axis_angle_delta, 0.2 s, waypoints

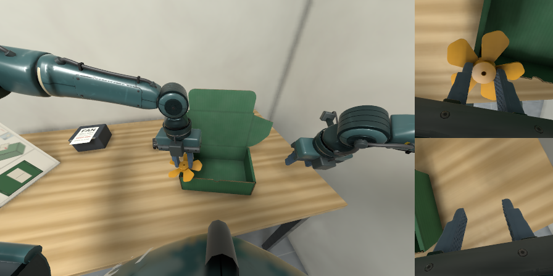R 417 -262 133, 38 -1 -92, -2 -100 0, 50. L 387 98 134, -1 0 -100, -2 -100 0, 31. Base. Head 4 40. Camera 114 6 473, 76 5 -65, 7 -100 0

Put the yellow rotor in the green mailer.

right position: 0.0 0.0 0.0
left position: 0.0 0.0 0.0; rotation: 0.69 -0.38 -0.62 0.1; gripper: 0.0
base: 0.2 0.0 0.0
